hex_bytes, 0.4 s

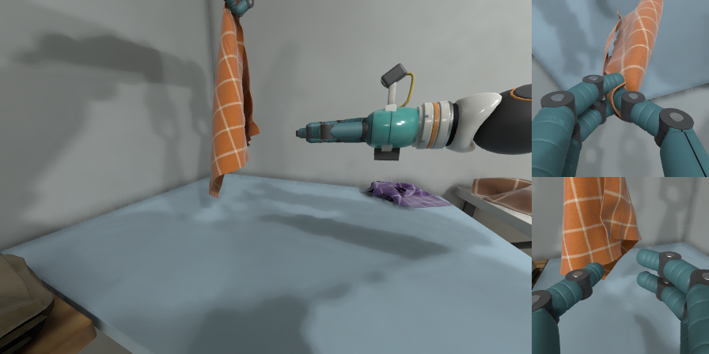R 81 6 330, -84 6 54, 54 0 84, 30, tips 0 -24 146, 12 23 146, -12 23 147. L -57 -210 380, -5 98 18, -77 7 -64, 0, tips 0 -3 143, 12 -5 147, -12 -3 146. Base. Head -5 15. Camera 188, 0 26 97, 100 0 0

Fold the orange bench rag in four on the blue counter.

800800800800800800C4A800800800800800800800800800800800800800800800FFF800800800800800800800800800800800800800800
